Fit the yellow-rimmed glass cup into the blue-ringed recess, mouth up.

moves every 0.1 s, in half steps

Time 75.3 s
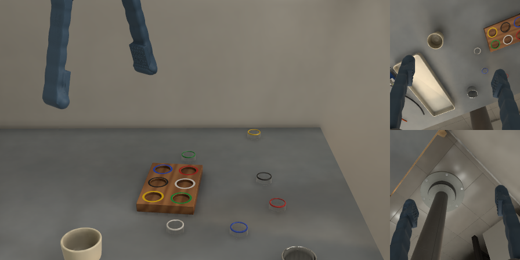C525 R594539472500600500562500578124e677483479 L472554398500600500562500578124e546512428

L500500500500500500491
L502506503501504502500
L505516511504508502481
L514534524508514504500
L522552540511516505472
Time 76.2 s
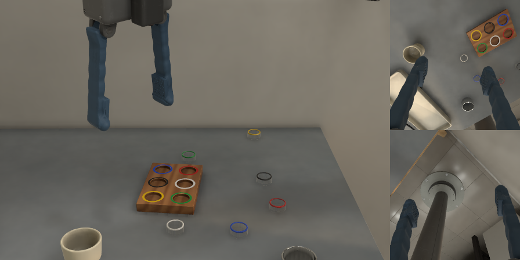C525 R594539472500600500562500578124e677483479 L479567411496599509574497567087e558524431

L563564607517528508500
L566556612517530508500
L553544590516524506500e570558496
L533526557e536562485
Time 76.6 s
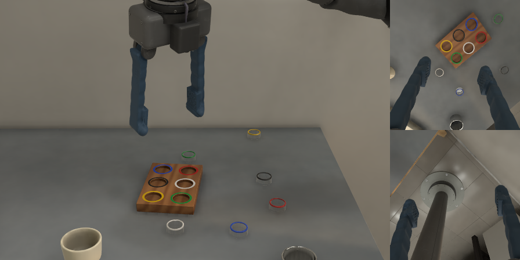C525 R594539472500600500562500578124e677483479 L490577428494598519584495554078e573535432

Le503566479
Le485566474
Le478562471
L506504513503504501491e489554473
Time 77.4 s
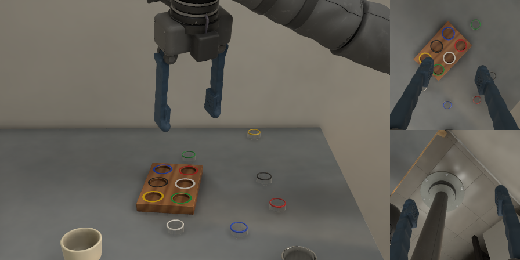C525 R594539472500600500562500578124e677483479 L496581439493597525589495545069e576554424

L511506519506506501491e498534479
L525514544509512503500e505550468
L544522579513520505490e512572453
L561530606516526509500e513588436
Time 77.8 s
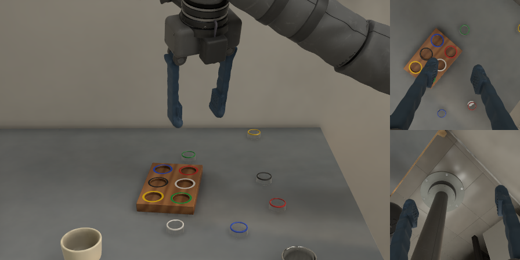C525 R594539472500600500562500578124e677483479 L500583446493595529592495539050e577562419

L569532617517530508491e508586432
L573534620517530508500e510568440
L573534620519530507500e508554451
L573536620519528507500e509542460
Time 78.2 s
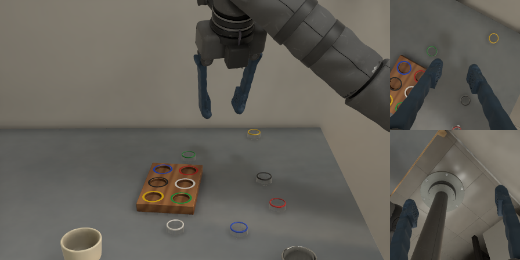C525 R594539472500600500562500578124e677483479 L511588465494592538597497523041e578574410

L572536618519526507500e507532467
L565538611516524506500e509524474
L559542598515520504500e508518480
L545544578512516504500e507516481
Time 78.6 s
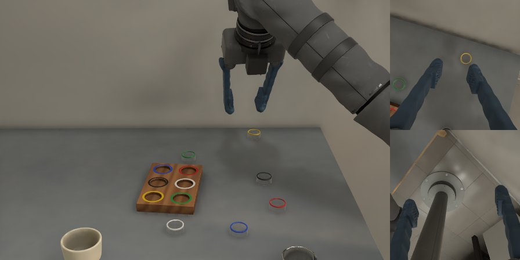C525 R594539472500600500562500578124e677483479 L522595483497589545600499509041e579578405

L535544559512512504500e504518481
L520538537e501516480
L511532519506504501500e499514484
Le498508489
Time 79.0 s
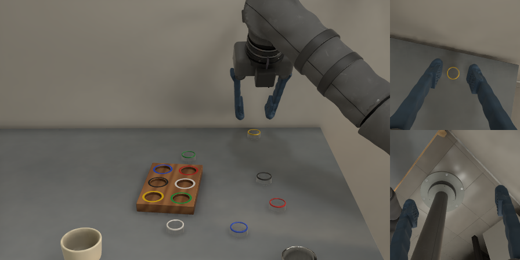C525 R594539472500600500562500578124e677483479 L527601490498587549600500504041e579580402

L499510503
hold
hold
hold
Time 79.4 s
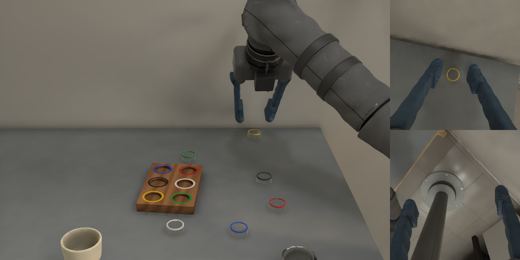C525 R594539472500600500562500578124e677483479 L527603490498587550600500503041e579581402

hold
L500510500
L502522499
L502534499
L499538498
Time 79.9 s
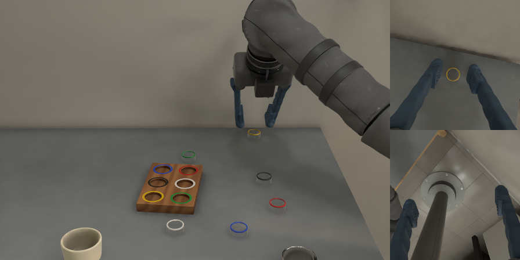C525 R594539472500600500562500578124e677483479 L527606490498587550600500503041e580581401

L500532500e504510488
L500524500e496510486
hold
hold
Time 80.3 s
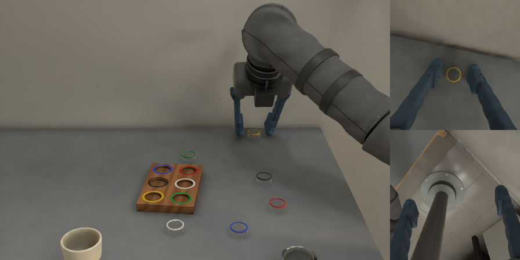C525 R594539472500600500562500578124e677483479 L527610490498587550600500503041e580583400

hold
hold
hold
L498502501500500500479
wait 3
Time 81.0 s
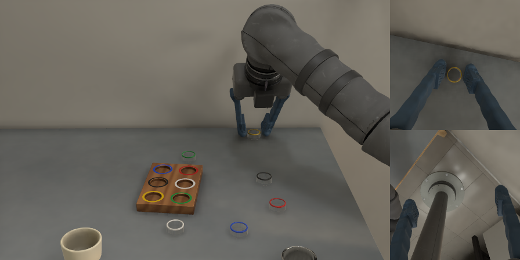C525 R594539472500600500562500578124e677483479 L527610490498587550600500503024e580583399

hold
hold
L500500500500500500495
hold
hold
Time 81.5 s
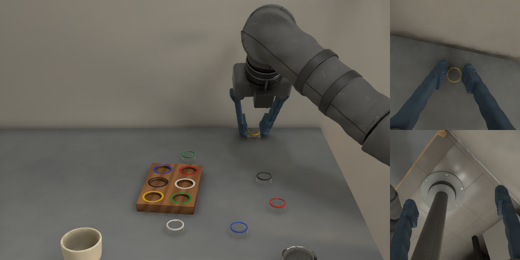C525 R594539472500600500562500578124e677483479 L527610490498587550600500503024e580583400

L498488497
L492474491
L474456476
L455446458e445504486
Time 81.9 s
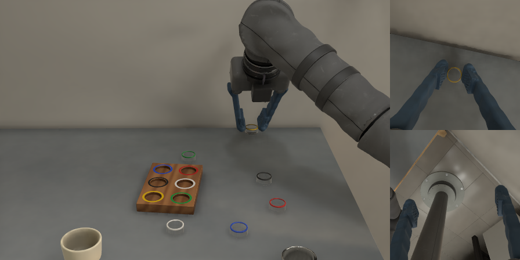C525 R594539472500600500562500578124e677483479 L525606488498587550600500504024e579583399

L430446436e424508474
L412452419e409510462
L401464410e406510453
L395474404e407508447
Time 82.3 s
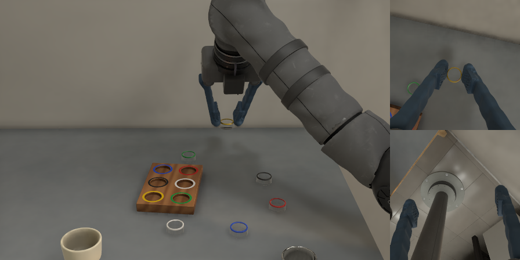C525 R594539472500600500562500578124e677483479 L511598476498587550600500504024e566584394

L392486404e413506445
L395494404
L403504413e445500465
L414512423e462498475
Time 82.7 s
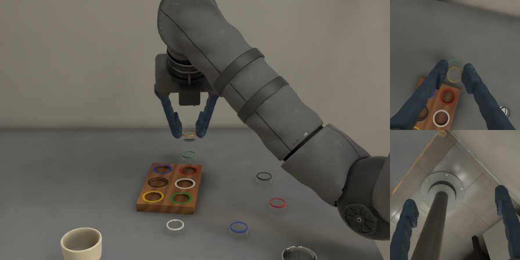C525 R594539472500600500562500578124e677483479 L494597461499586550600500503024e553585386

L430520436
L445524450
L463526467
L479524480e506502501
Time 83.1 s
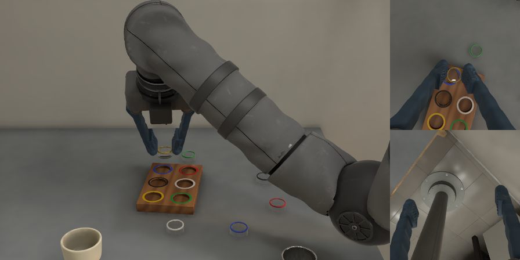C525 R594539472500600500562500578124e677483479 L485601453499587550600500503024e549585383

hold
hold
hold
hold
L500502500
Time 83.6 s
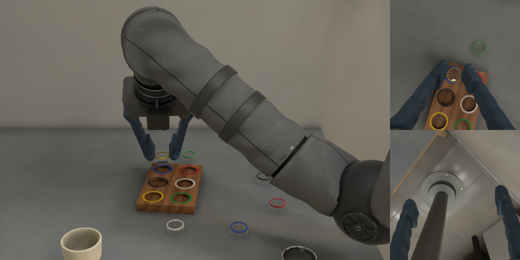C525 R594539472500600500562500578124e677483479 L484603452498587550600500503024e550585384

L500506500
L500510500
L500512500
L498512501
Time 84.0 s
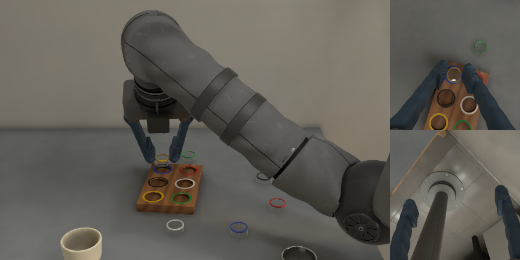C525 R594539472500600500562500578124e677483479 L484604452498587550600500503024e551585384

L498512501
L498512501e513500513
L500514500e518498517
L502514499e521498520
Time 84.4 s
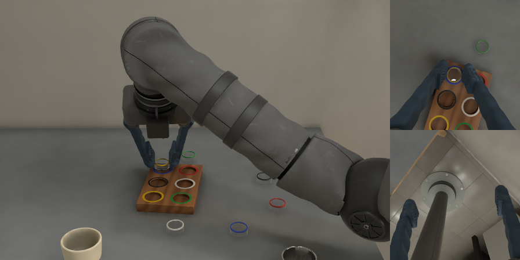C525 R594539472500600500562500578124e677483479 L484606452498587550600500503024e553585386

L500514500
L500512500
hold
hold
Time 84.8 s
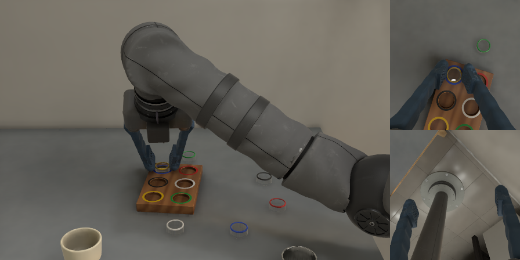C525 R594539472500600500562500578124e677483479 L484608452498587550600500504024e555585387

hold
L500502500
L500500500500500500510
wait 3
L500498500
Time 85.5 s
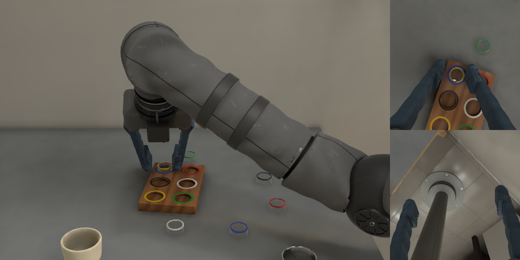C525 R594539472500600500562500578124e677483479 L484607452498587550600500504034e555585388

L500490500
L502476499500500500507
L501450494
L501428487500500500505
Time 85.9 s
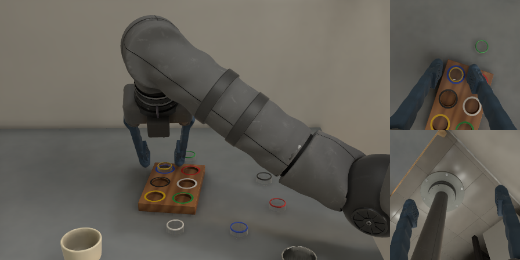C525 R594539472500600500562500578124e677483479 L484604452498587550600500504041e553584387

L500412476
L500408464500500500505e430492450
L502424463
L500444468
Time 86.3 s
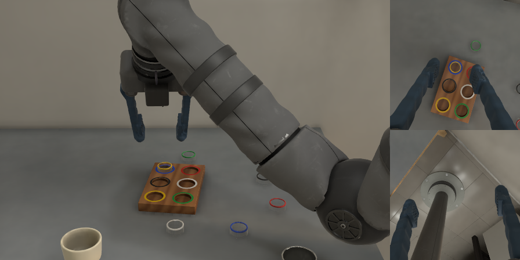C525 R594539472500600500562500578124e677483479 L484590447497587550600501504051e544583381

L502470482
hold
hold
hold
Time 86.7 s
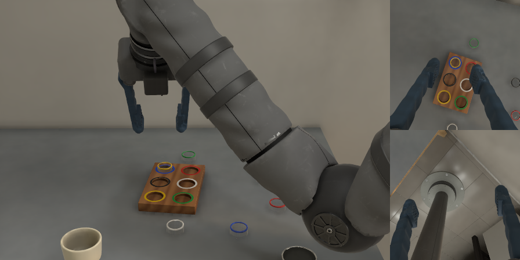C525 R594539472500600500562500578124e677483479 L484586445498587550600500504051e541583378

hold
hold
hold
hold
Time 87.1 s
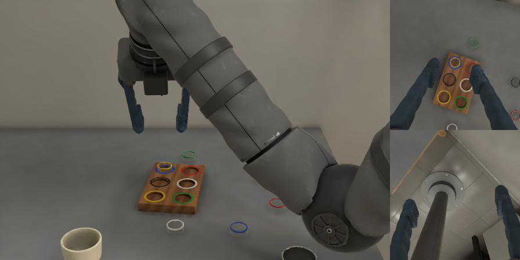C525 R594539472500600500562500578124e677483479 L484586445498587550600500504051e540583378

hold
hold
hold
hold
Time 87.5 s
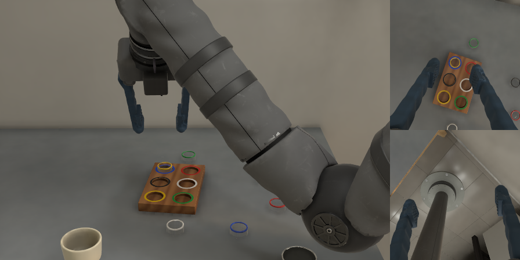C525 R594539472500600500562500578124e677483479 L484586445498587550600500504051e540583378

done
